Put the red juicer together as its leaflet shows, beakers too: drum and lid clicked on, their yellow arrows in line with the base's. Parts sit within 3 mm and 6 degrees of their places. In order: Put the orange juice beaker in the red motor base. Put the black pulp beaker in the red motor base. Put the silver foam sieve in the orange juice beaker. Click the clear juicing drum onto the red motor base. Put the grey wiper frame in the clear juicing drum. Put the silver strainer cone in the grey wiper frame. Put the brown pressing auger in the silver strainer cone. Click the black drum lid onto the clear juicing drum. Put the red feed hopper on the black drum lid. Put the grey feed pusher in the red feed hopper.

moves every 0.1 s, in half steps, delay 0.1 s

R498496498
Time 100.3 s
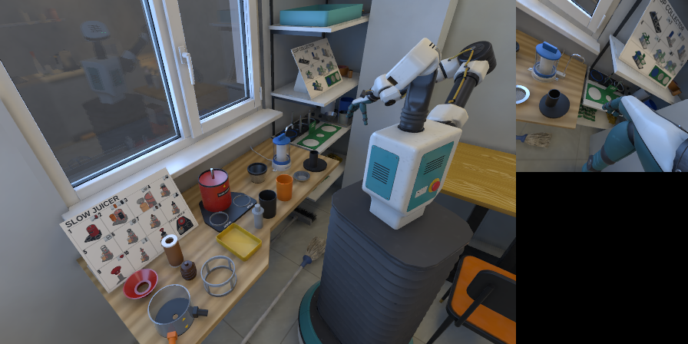C534 R624642567500600500452500588096t515488623i521606624m504606625r487607622l472604602e695561500

R498490498
R498476498e503484497
R498458498e501464496
R498440498502500500500e499446494
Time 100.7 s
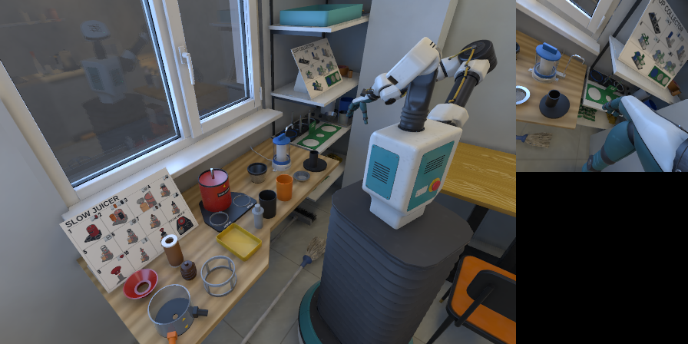C534 R624640567500600500452500588096t515488623i521606624m504606625r487607622l472604602e695560499

R499442496e497444495
R499448496e497448497
R498452498e496450499
R498452500e496450499
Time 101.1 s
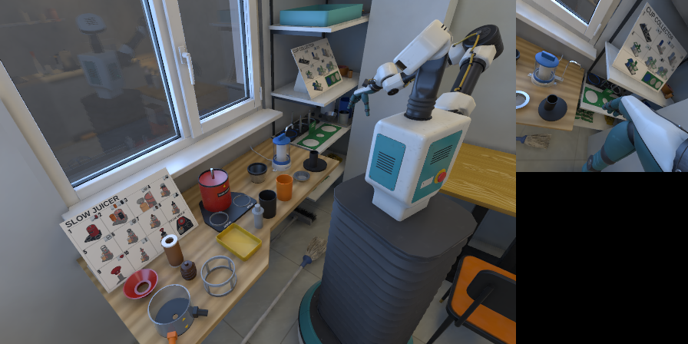C534 R624629566500600500452500588096t515488623i521606624m504606625r487607622l472604602e694548498

R498458500e497454503
R498470500500500500500e500464508
hold
hold
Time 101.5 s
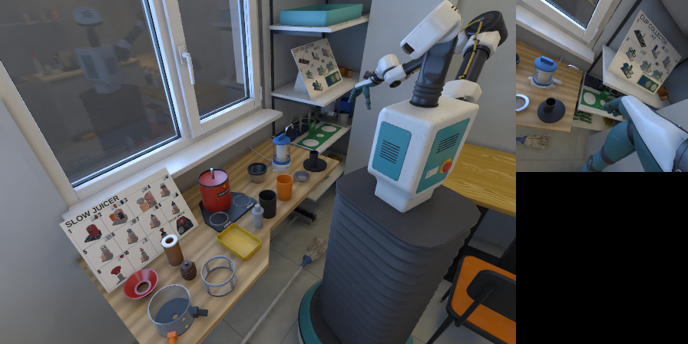C534 R624622567500600500452500588096t515488623i521606624m504606625r487607622l472604602e692539498

hold
hold
hold
hold
hold
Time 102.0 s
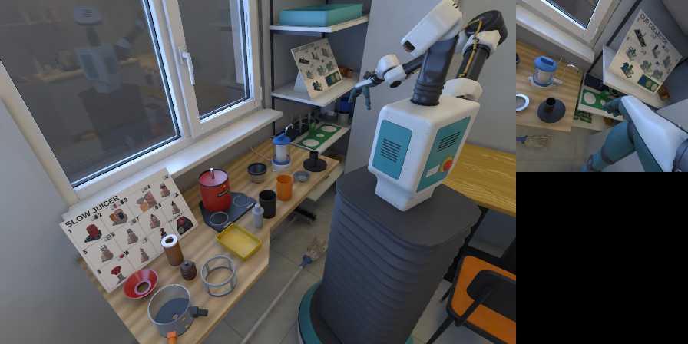C534 R624623567500600500452500588096t515488623i521606624m504606625r487607622l472604602e693538499

R502494500
R507492506502502500500
R514488511506502501500
R519486515508502500500
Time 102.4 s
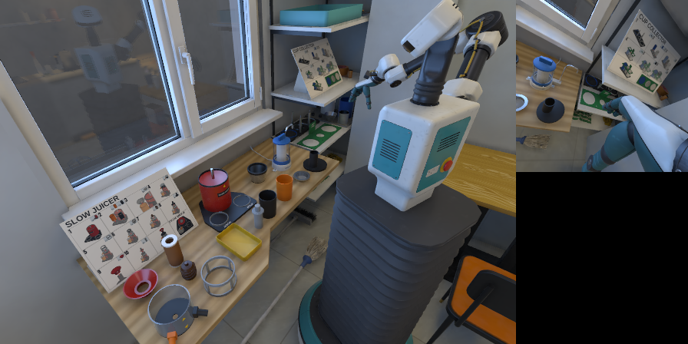C534 R625622568500600501453499588096t515488623i521606624m504606625r487607622l472604602e693539499

R527484518510504500500
R532484522510504500500
R537484525510506502500
R543484528510506500500
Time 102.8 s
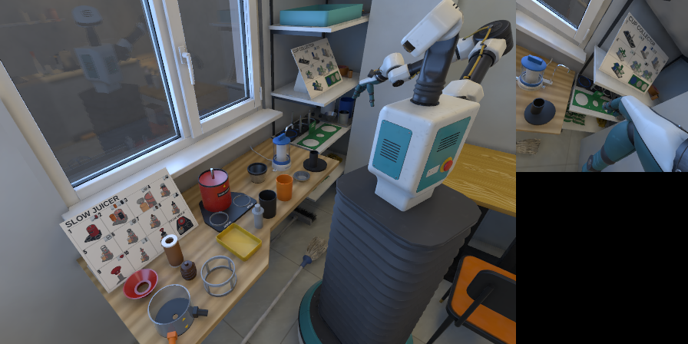C534 R631620572499600507455493589096t515488623i521606624m504606625r487607622l472604602e700545498

R545486529512508501500
R549490529512508501500
R549494527510508500500
R552500526508510500500
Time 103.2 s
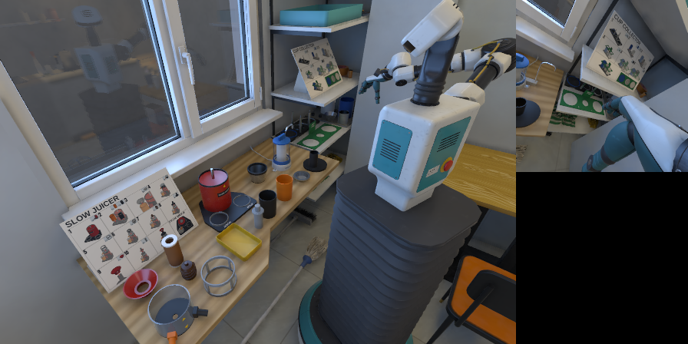C534 R640618578498599514459486590096t515488623i521606624m504606625r487607622l472604602e710558496

R548506523508510500500
R546512523506510501500
R541518519504510501500
R533524516502510500500
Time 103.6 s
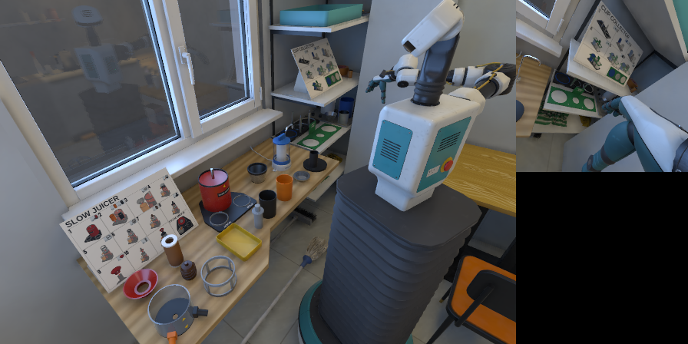C534 R650620583499598519465482592096t515488623i521606624m504606625r487607622l472604602e716577494

R526530512500508500500e495606503
R518534510498506500500e485604503
R511536507496506499500e476602505
R503536505496504501500
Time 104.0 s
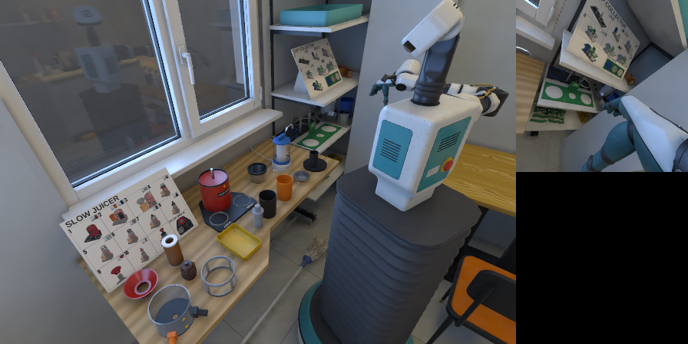C534 R655626586499598518470482594096t515488623i521606624m504606625r487607622l472604602e716598494

R495536503494502501500
R491534502494502501500
R486534499492502500500
R484528496494500501500
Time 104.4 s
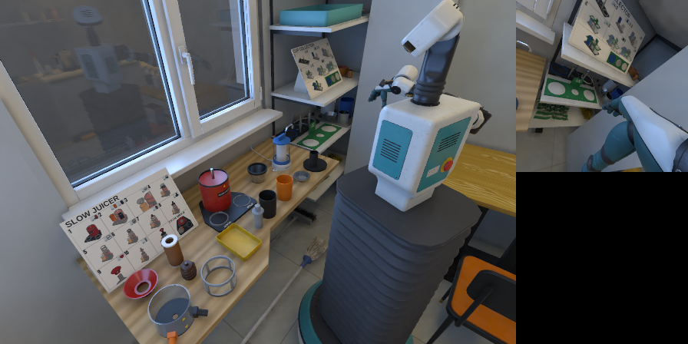C534 R655633586498599515472485595096t515488623i521606624m504606625r487607622l472604602e709616496

R480526496494498501500
R482520496496498501500
R482516496496498501500
R486510497
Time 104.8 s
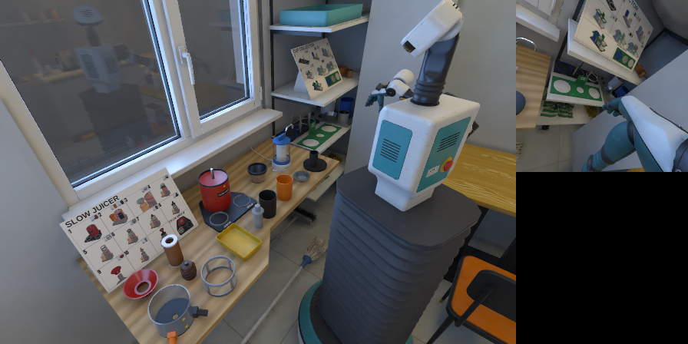C534 R652639586497599510471490595096t515488623i521606624m504606625r487607622l472604602e702626497

R490504498498500500500
R495500497498500500500
hold
hold
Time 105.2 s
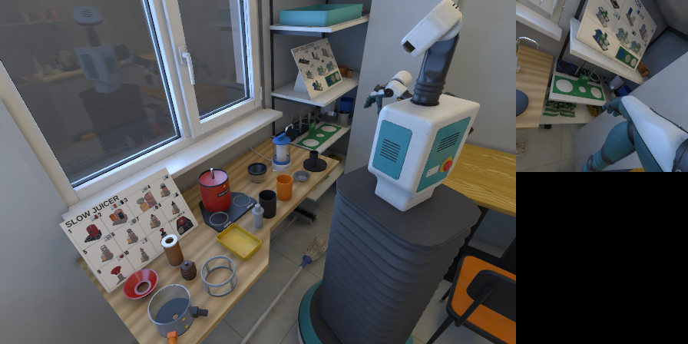C534 R650641585497600509471491595096t515488623i521606624m504606625r487607622l472604602e699629497

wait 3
R497494497
hold
hold
R496496499
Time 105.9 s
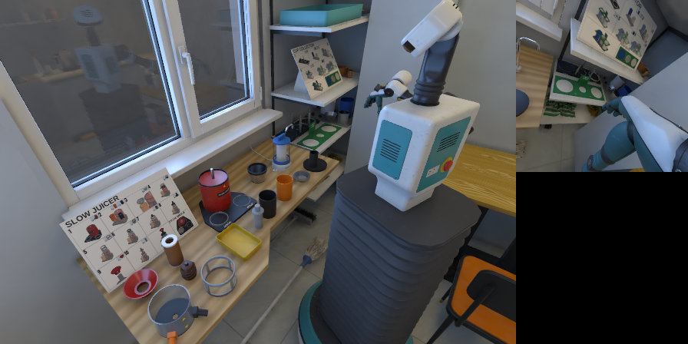C534 R650640585497600509471491595096t515488623i521606624m504606625r487607622l472604602e699629497

hold
hold
R485518474498500500500
R475540449496498499500
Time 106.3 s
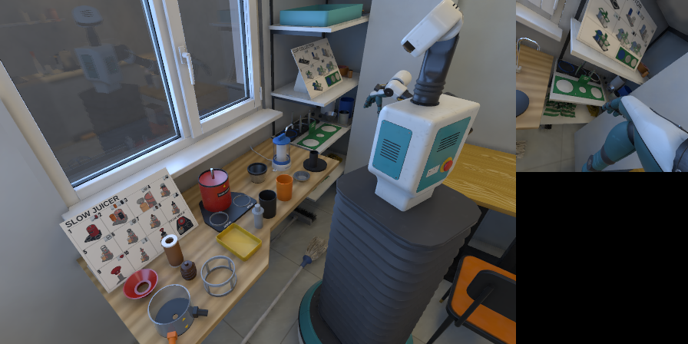C534 R650640585497600509471491595096t515488623i521606624m504606625r487607622l472604602e699630498

R463560426496496499500
R461564419496496499500
R460562423496496499500
R465550437496498499500
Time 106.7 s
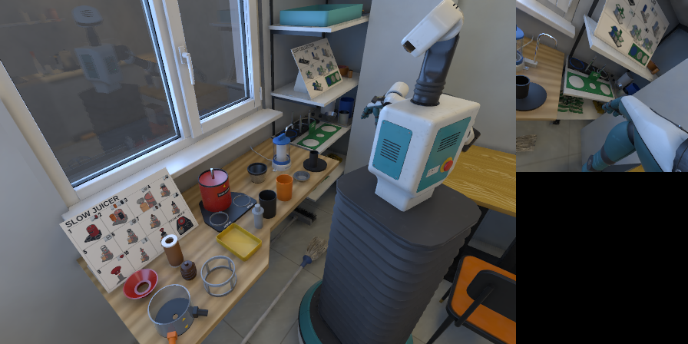C534 R644652571498600506469494595096t515488623i521606624m504606625r487607622l472604602e702633490

R478530462496498499500
R489512485
hold
hold
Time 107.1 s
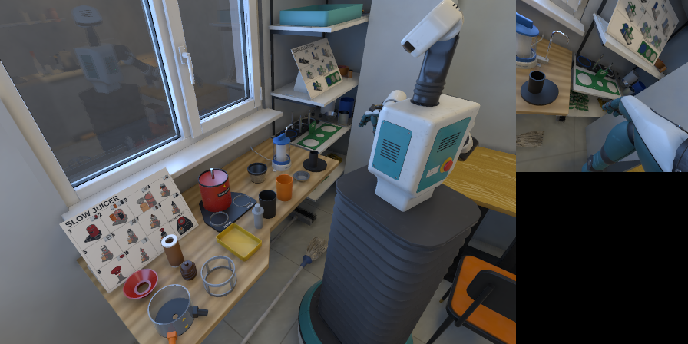C534 R640658565498600504468495595096t515488623i521606624m504606625r487607622l472604602e700640484

hold
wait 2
Rr500499500
Ri501500500m501500500r500480501l501492504
Ri502500500m502500500r501448487l503463506
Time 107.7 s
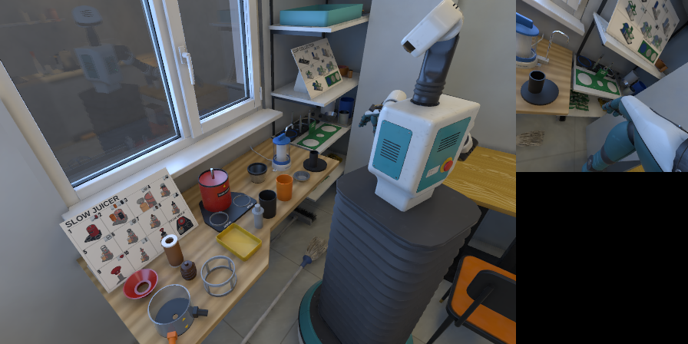C534 R640658565498600504468496595096t515488623i521606624m504606625r487605622l472604602e700640484

Ri502500500r502439457l507440486
Rr502461448l506449460
Rr502488463l506477456
Rr501499489l501496476
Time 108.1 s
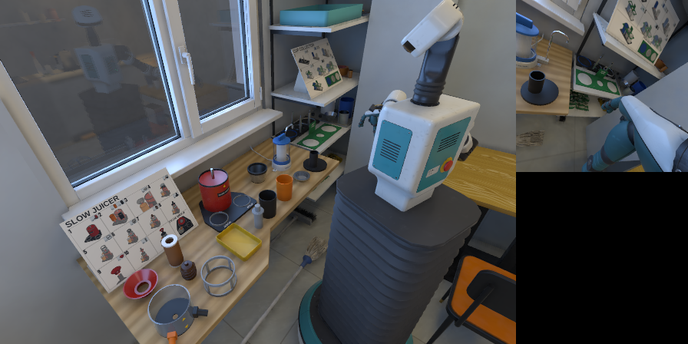C534 R640658565498600504468496595096t515488623i523606624m506606625r490540575l480539578e700640484

Rr500500498l500500492
Rr500500498
Rl500500498 B500502506
Rr500500498l500500498 B499505517
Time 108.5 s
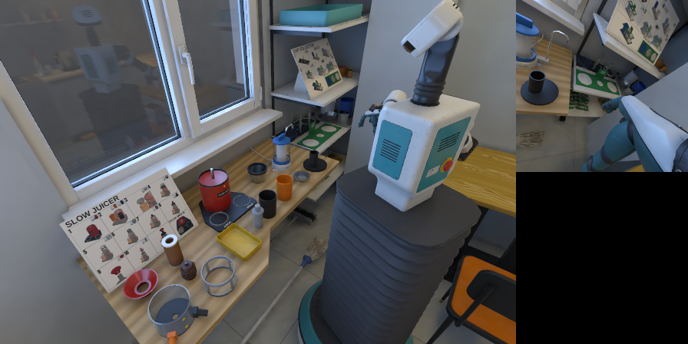C534 R640658565498600504468496595096t515488623i523606624m506606625r490540568l479538563e700640484

Rl500500498 B498509530
B498513542
B497516553
Rl500501499 B496519562
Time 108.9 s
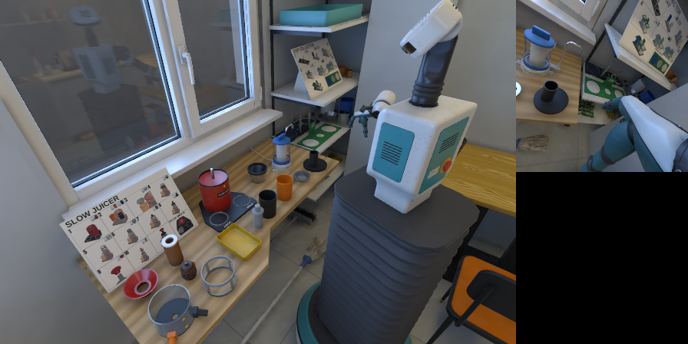C534 R627658565498600504461496592096t515488623i523606624m506606625r490540567l479538561e692640489

B495522571
B495523576
B495524580
B495525581
